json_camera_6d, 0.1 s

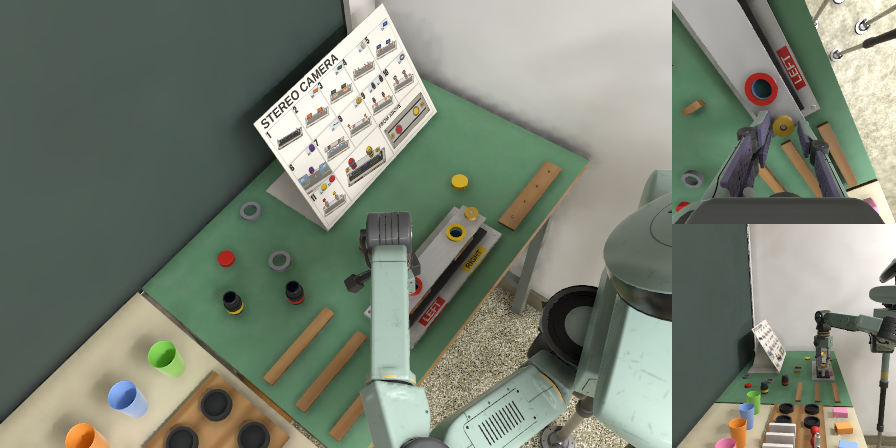R 111 145 1197, 11 53 84, 33 78 -54, 35. Base. Camera 2007, -11 -53 -84
{"arm": {"position": [0.111, 0.145, 1.197], "rotation": [0.937, -0.337, 0.088, 0.330, 0.776, -0.537], "gripper": 0.035}, "base": [0.000, 0.000, 0.000]}

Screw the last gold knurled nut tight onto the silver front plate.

{"arm": {"position": [0.112, 0.145, 1.197], "rotation": [0.685, -0.653, 0.323, 0.719, 0.539, -0.439], "gripper": 0.035}, "base": [0.000, 0.000, 0.000]}
